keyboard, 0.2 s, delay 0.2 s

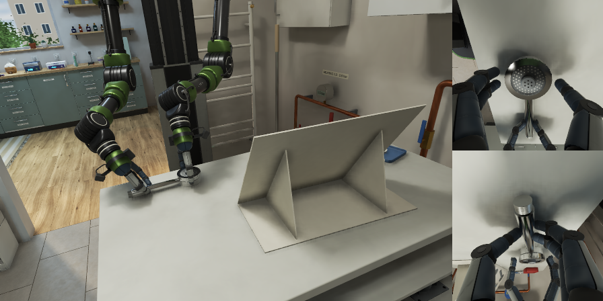R -286 457 740, 44 88 17, -37 1 93, 16, tips 0 -17 145, 12 17 146, -12 14 145. L -157 440 793, 1 100 2, 27 2 -96, 90, tips 0 55 145, 12 -53 147, -12 -53 147. Base. Camera 480, -3 43 90, 100 8 0

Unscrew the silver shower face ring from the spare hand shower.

R> x15 L> f1 s1 e3 x23 thumb 0 -2 -1 index 0 2 -1 middle 0 2 -1
